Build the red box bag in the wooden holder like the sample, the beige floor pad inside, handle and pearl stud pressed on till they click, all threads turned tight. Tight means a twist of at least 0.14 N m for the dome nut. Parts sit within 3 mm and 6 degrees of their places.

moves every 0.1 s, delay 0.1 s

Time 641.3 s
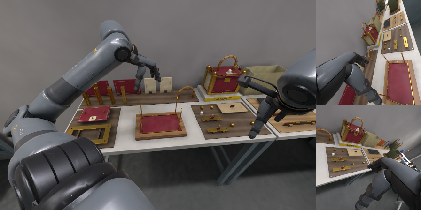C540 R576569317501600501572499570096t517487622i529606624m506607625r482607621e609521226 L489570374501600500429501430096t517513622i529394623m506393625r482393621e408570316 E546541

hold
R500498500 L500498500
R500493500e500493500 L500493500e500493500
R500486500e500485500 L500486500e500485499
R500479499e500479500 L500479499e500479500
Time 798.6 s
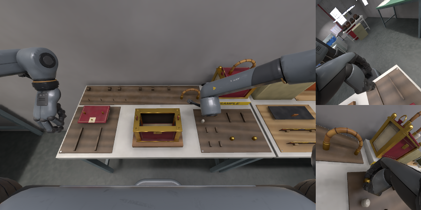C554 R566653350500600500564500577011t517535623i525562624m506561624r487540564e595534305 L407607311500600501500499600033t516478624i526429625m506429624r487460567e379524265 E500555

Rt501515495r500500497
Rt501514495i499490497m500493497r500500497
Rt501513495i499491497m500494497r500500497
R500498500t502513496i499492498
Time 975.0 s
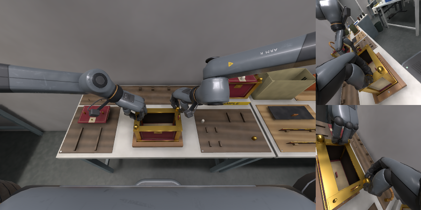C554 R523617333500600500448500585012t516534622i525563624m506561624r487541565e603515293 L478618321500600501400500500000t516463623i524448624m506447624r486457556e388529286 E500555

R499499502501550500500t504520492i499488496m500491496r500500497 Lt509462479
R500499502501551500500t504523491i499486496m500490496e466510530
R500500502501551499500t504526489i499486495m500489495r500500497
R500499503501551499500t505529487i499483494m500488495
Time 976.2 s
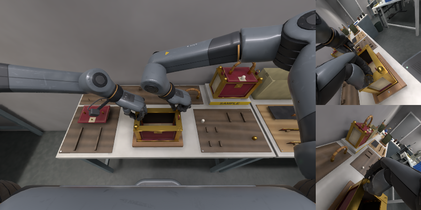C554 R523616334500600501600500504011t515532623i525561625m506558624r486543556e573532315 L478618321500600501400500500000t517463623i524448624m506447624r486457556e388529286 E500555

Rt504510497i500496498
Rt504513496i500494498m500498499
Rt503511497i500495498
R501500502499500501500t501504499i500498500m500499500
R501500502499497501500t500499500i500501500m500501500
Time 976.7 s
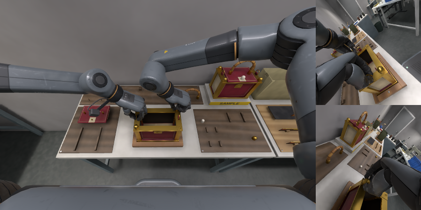C554 R522617334501600501600499498012t516532623i525562624m506559623r486543556e572532316 L478618322500600501400500500000t517463623i524448624m506447624r486457556e388529286 E500555

R501500502499487501500t500498500i500501500m500502500
R501500502500476500500t500498500i500502500m500502500
R500498501500463500500t500498500i500503500m500503500
R501496500500454500500t500497500i500504500m500503500e513476490
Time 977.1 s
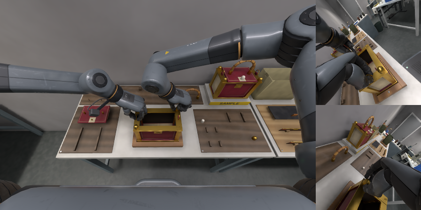C554 R523617334500600500599500516016t515529623i525563624m506561624r486543556e573530315 L478618322500600501400500500000t517463623i524448624m506447624r486457556e388529286 E500555

R501495500500450500500
R501494499500450500500t501499500m500503500r500499504
R501496500500450500500t501499500m500503500r500498506
R501498500500450500500r500497507
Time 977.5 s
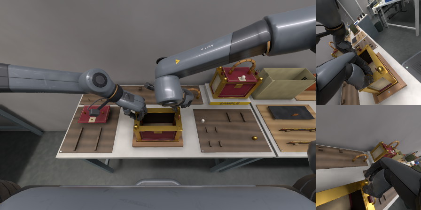C554 R523614334500600500564500577022t515527623i525567625m506564624r487542557e581520310 L478618322500600501400500500000t517463623i524448624m506447624r486457556e388529286 E500555

R501499500500450500500t501499500m500502501r500499506e537487472
R501500500500450500500r500500504
R501501500500449500500
R501502501500451500500r500500501e525493473
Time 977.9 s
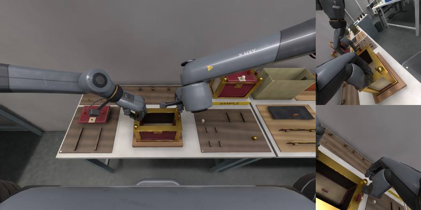C554 R523614334501600501494499600025t516526623i525567625m506567625r487540565e596515298 L478618322500600501400500500000t517463623i524448624m506447624r486457556e388529286 E500555

R501506502499458501500r500500501
R501509503499468501500
R501507504500483501500e499498499
R500503503500494501500e501501500
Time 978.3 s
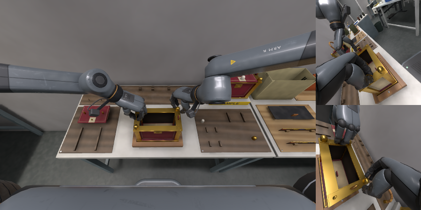C554 R523616333501600501436500577025t517526623i525567625m506567625r487540566e602512291 L478618322500600501400500500000t517463623i524448624m506447624r486457556e388529286 E500555

hold
hold
R499500501499502500500t500502501i500498500m500497500
R499500501499503500500t500504501i500495500m500495500
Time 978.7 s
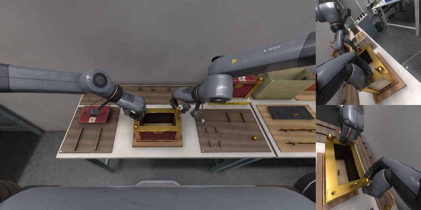C554 R523617334500600501432499573025t517526623i525567625m506567625r487540567e602512291 L478618322500600501400500500000t517463623i524448624m506447624r486457556e388529286 E500555

Rt500504500m500495500
R499501501500502500500i500498500m500498500
Rt501507498i500497499m500498499r500500499
R500501500499503500500t502516495i499493498m500494497r500500497
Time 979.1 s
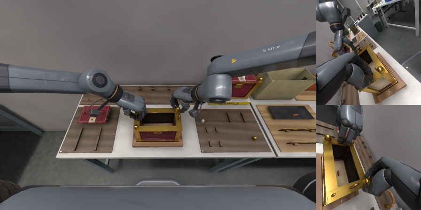C554 R523617334500600501434499575017t517530624i525564625m506563625r487540567e603513291 L478618322500600501400500500000t517463623i524448624m506447624r486457556e388529286 E500555

R500500500499511500500t502520493i499490497m500491496
R499500500500521499500t501514495i499492497m500494497r500500497
R498500501500532499500t502515495i499489497m500493497r500500497
R498500501500542500500t503517494m500491496r500500497e485510520
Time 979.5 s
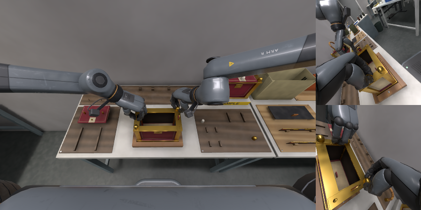C554 R523617333500600500448500585011t516535622i525563624m506561624r487540563e603515292 L478618322500600501400500500000t517463623i524448624m506447624r486457556e388529286 E500555

R499499502501546500500t504519493i499488496r500500497
R499500502501547499500i499489496r500500497
R500500502501547499500t504518494i499490497m500492497
R501500503501547499500t504515495i499492497m500494497r500501498e463511526
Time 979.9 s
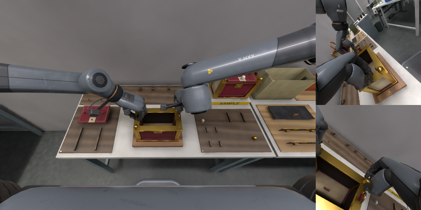C554 R522617334500600500509500600011t515534622i525562624m506560623r487540560e594520302 L478618322500600501400500500000t517463623i524448624m506447624r486457556e388529286 E500555

R501500503500547499500
R501500503500546499500t505514496i499493498m500495498r500501499
R501500502500540499500t505514496i500494498r500501499
R501500502500531500500t506514496r500501499
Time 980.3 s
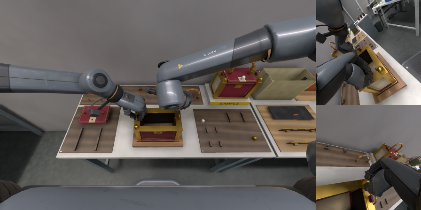C554 R523617334500600501570500571011t514533623i525561624m506560623r487541558e581526312 L479618322500600501400500500000t517463623i524448624m506447624r486457556e388529286 E500555

R501500502500517500500t507513496i500495498m500497499r500501499
R500500503500506500500t507512497m500499500
hold
hold
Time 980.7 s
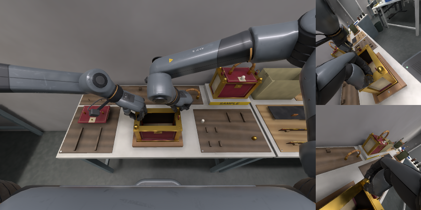C554 R523617334500600501588499548011t514533623i525562624m506559623r486543556e577529314 L478618322500600501400500500000t517463623i524448624m506447624r486457556e388529286 E500555

R500501503t503506499i500497500
R499501504500499500500t499500500i500499500m500499500
R499500503500498500500t500499500i500501500m500501500
R499498503500497500500t500499500i500502500m500502500
R499498502500490500500t501498500i500503500m500503500
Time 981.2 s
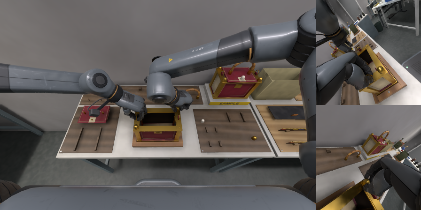C554 R522616334500600501587499549014t513531623i525563624m506559623r486543556e577529314 L478618322500600501400500500000t517463623i524448624m506447624r486457556e388529286 E500555

R500498501500483500500i500503500m500503500
R501502500499479500500t500497500m500503500
R500505500499479500500t501497500m500503500r500499502
R500504501500486500500t502498500m500503500r500499505
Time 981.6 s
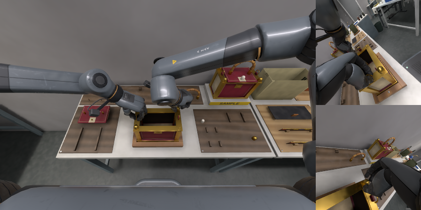C554 R522616334500600501575499566019t514529623i525566624m506563624r486543556e580526312 L478618322500600501400500500000t517463623i524448624m506447624r486457556e388529286 E500555

Ri500501500m500503501r500499505
Rr500499506
Rt501499500r500499505
Rt501503500i500498500m500498500r500499505 Lt507463480
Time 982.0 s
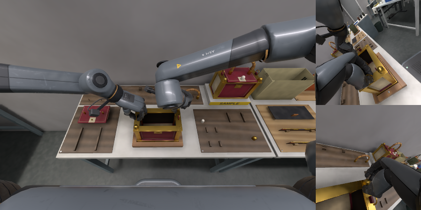C554 R522617334500600501566499575024t516527623i525567624m506567624r487541562e581526311 L478618322500600501400500500000t517463623i524448624m506447624r486457556e388529286 E500555

R499500500t501505500i500496500m500495500
R499500499499501501500r500500501
Rt500504500i500496500m500495500
R500501500500502500500t500504500i500496500m500496500
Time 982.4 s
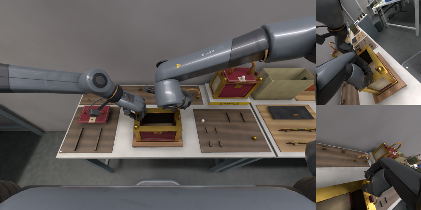C554 R522617334500600501567499574016t517531623i525564624m506563625r487540567e582526311 L478618322500600501400500500000t516463623i524448624m506447624r486457556e388529286 E500555

Rt500500499i500501500m500499500
R499500501499503500500t501515495i499493498m500493497r500500499
R499500502499511500500t503529488i499486495m500486493r500500497
R499500502500521500500t505534484i499482493m500483491
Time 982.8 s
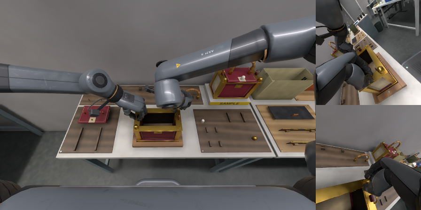C554 R522617334500600500569500572013t517533623i525563625m506562625r487540566e581526311 L478618321500600501400500500000t516463623i524448624m506447624r486457556e388529286 E500555

R500500503500532500500r500500497
R501500503500540500500t507532485i499483493m500482491r500500497
R501500502500538499500t508530486i499485494m500483491r500500497
R501500501500531499500t509528488i499487495m500484492r500500497e490506504
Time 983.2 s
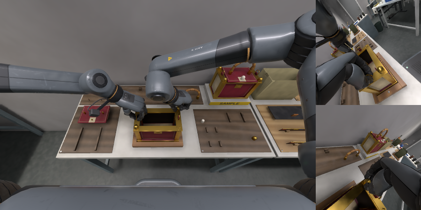C554 R522617334499600500593501536010t513534622i525560624m506561625r487540563e576531314 L478618321500600501400500500000t516463623i524448624m506447624r486457556e388529286 E500555

R501500501500518499500t510526489i499489496r500500497
Rt510524491i499490497m500486494
Rt510523492i499491497r500501498
Rt510521492i499491497m500487494
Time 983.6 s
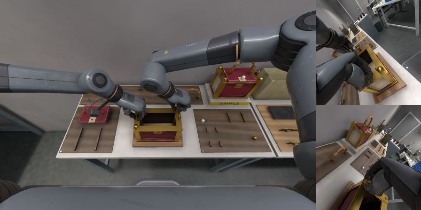C554 R522616334500600500600500508010t513534623i525560624m506561625r487540559e573533316 L478618321500600501400500500000t516463623i524448624m506447624r486457556e388529286 E500555

Rt507516495i499494498m500491496
R501501500500500501500t502506499i500498500m500497499
R501501499500499501500t499500500i500501500m500501500r500499501
R501501499500499500500t499499500i500501500m500502500
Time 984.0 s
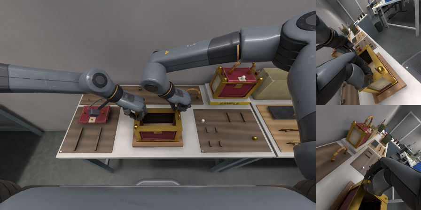C554 R522616334499600501600501508012t514532623i525561625m506561625r487541558e573533315 L478618321500600501400500500000t516463623i524448624m506447624r486457556e388529286 E500555

R500501500500497500500i500501500m500502500
R500501500500489500500t500499500i500502500m500503500
R500500500500479500500t501495500i501505500m500505500r500500501 Lt509463480
R500497500500467500500t503494500i501506500r500500504
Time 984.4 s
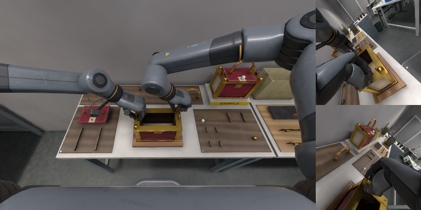C554 R522617334499600501598500520017t513530623i525564625m506564625r487540559e574532315 L478618321500600501400500500000t516463623i524448624m506447624r486457556e388529286 E500555

R501496500500459500500t503496500i500504500m500502500r500500506e512479491
R501499500500461500500t502499500i500501500r500500506
R500503500500470500500i500499500
R500504501500483500500r500500502
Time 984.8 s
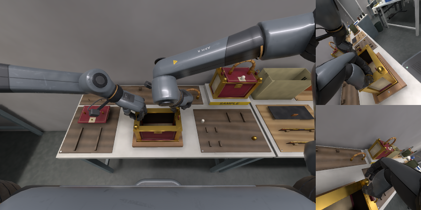C554 R523616334500600500573500568026t516526623i525568625m506568625r487540565e579525312 L478618322500600501400500500000t517463623i524448624m506447624r486457556e388529286 E500555

hold
hold
hold
R500500501500502499500t501505500i500495500m500494500
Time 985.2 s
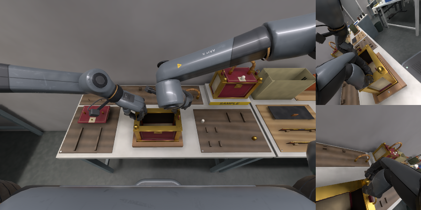C554 R523617334500600501566500575025t516526623i525567625m506567625r487540566e581524311 L478618322500600501400500500000t517463623i524448624m506447624r486457556e388529286 E500555

R499500501
R498500501500502500500i500495500m500494500
R499500501500502500500t500504500i500495500m500495499
R500501501500502500500i500499500m500499499
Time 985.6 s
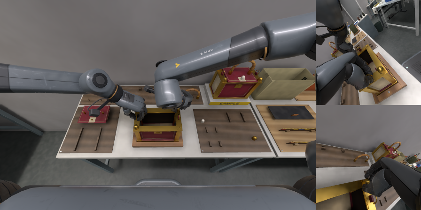C554 R522616334500600501568499573015t517531623i525563625m506562625r487540566e580524311 L478618322500600501400500500000t517463623i524448624m506447624r486457556e388529286 E500555

R499501501500503500500t500506498i500496498m500496498
R499500501500510500500t502520493i499489496m500489495r500500498
R499500502500520500500t504532486i499482493m500483492r500500497
R500500502500533500500t505531486m500483492
